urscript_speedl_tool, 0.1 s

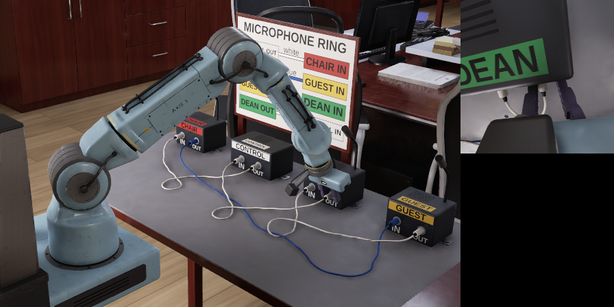R 257 771 1588, 28 91 29, 71 1 -71, 27. Base. Camera 814, 1 39 92, 100 -1 0

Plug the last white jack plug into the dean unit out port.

speedl(in_tool([0.000, 0.000, 0.000, 0.00, 0.00, 0.00]), a=5)
rq_move(159)
set_base([0.000, 0.000, 0.00])
